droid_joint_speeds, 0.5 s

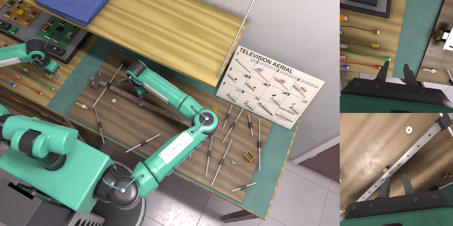R joints 91 24 -91 103 -90 89 -66, 534 -32 94, -1 0 -100, 57 82 0, 32. L joints 90 82 -85 130 -87 93 -132, 412 383 122, 1 0 -100, 1 -100 0, 40. Torso joints 567. Base. Camera 7 -413 1343, 37 15 -92, 45 -89 4

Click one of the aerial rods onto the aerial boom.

[0.02, 0.48, 0.00, 0.16, 0.02, 0.01, 0.38, 0.71, 0.02, 0.00, 0.01, 0.00, 0.02, 0.02, 0.00, 0.64, -0.010, 0.000, 0.000, 0.000]
